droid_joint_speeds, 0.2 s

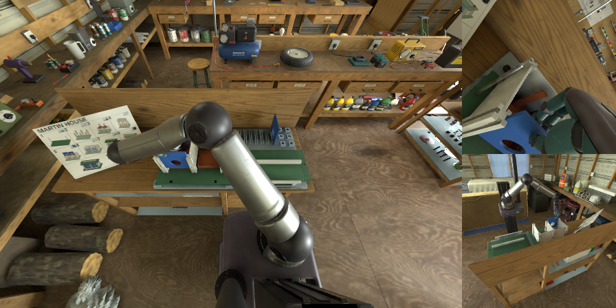R joints -47 51 31 74 -72 75 93, 423 467 205, 7 -27 -96, 100 1 7, 0, tips 15 39 124, 24 54 125, 3 54 125, -10 41 57, -19 36 58. Torso joints 795. Base. Head 0 56. Camera 13 157 809, 56 0 -83, 0 -100 0

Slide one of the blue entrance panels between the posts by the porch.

[-0.05, 0.14, -0.09, 0.02, -0.06, -0.11, 0.14, 1.00, 0.000, 0.000, 0.000, 0.000, 0.000, 0.000, 0.000, 0.000, 0.000, 0.000, 0.000, 0.000, 0.000, 0.000, 0.000, 0.000, 0.000, 0.000, 0.00, 0.00, 0.00]
